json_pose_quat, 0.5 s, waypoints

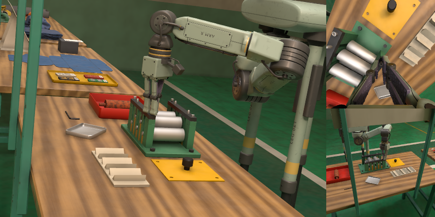R 637 147 133, 0 0 -100, 86 51 0, 8. Base. Camera 1220 1562 474, -39 -90 -22, -92 37 13
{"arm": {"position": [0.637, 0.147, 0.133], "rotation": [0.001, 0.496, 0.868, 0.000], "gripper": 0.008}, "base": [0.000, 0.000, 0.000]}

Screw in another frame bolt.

{"arm": {"position": [0.637, 0.149, 0.132], "rotation": [0.000, 0.894, 0.449, -0.001], "gripper": 0.007}}
